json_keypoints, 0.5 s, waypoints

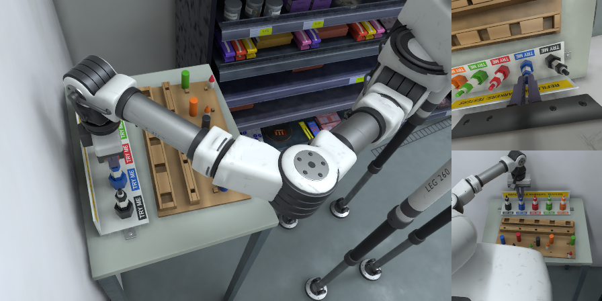R 827 -55 113, -1 0 -100, -5 100 0, 8. Base. Camera 787 392 776, -25 -52 -82, -95 28 11
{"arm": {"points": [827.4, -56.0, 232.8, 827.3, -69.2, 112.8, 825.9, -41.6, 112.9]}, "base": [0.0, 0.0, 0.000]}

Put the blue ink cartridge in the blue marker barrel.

{"arm": {"points": [827.1, -55.9, 231.5, 827.6, -76.1, 111.4, 825.4, -34.5, 111.6]}}
